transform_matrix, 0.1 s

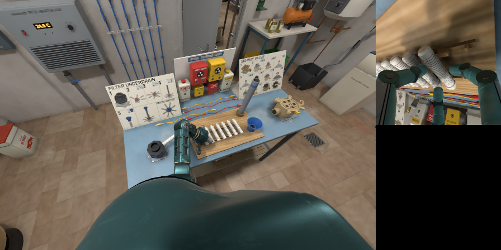R 434 -310 901, 25 -47 -84, 88 47 0, 44, tips 0 -30 153, 26 15 152, -26 15 153. Base. Head -26 55. Camera 95 -32 1639, 52 -25 -82, -44 -90 0
matrix: -0.393 0.883 0.255 0.434 0.745 0.468 -0.474 -0.310 -0.538 0.003 -0.843 0.901; gripper: 0.044; thumb: 0.000 -0.030 0.153; index: 0.026 0.015 0.152; middle: -0.026 0.015 0.153
base: 0.000 0.000 0.000
head: -0.451 0.960

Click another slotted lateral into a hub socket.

matrix: -0.393 0.883 0.256 0.436 0.745 0.469 -0.474 -0.313 -0.539 0.004 -0.842 0.893; gripper: 0.038; thumb: 0.000 -0.026 0.153; index: 0.023 0.014 0.152; middle: -0.022 0.013 0.153
